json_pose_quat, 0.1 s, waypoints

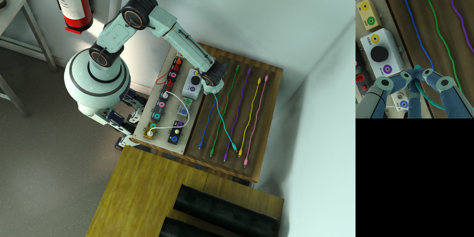R 461 7 957, 3 34 -94, 61 -75 -25, 0, tips 0 -7 149, 7 5 149, -8 4 149. Base. Camera 456 -778 2196, -7 43 -90, 95 31 8
{"arm": {"position": [0.461, 0.007, 0.957], "rotation": [0.157, -0.934, -0.314, -0.071], "gripper": 0.000, "thumb": [0.000, -0.007, 0.149], "index": [0.007, 0.005, 0.149], "middle": [-0.008, 0.004, 0.149]}, "base": [0.000, 0.000, 0.000]}

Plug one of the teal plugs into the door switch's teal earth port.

{"arm": {"position": [0.414, -0.029, 0.957], "rotation": [0.077, -0.918, -0.386, -0.050], "gripper": 0.003, "thumb": [0.000, 0.008, 0.141], "index": [-0.010, -0.005, 0.138], "middle": [0.008, -0.005, 0.139]}, "base": [-0.001, 0.000, 0.000]}
